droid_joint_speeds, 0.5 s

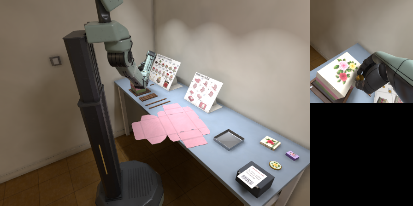R joints -67 40 77 29 -93 -46, 238 660 148, 0 0 -100, -51 86 0, 18, tips 19 38 149, 31 75 149, 8 75 150, -13 51 68. Torso joints 628. Base. Camera 137 -1033 824, 10 86 -50, 99 -15 -5

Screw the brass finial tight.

[-0.26, -0.25, 0.46, -0.97, 0.19, 1.50, 0.97, 0.000, 0.000, 0.000, 0.000, 0.000, 0.000, 0.000, 0.000, 0.000, 0.000, 0.000, 0.000, 0.000, 0.000, 0.000, 0.000]
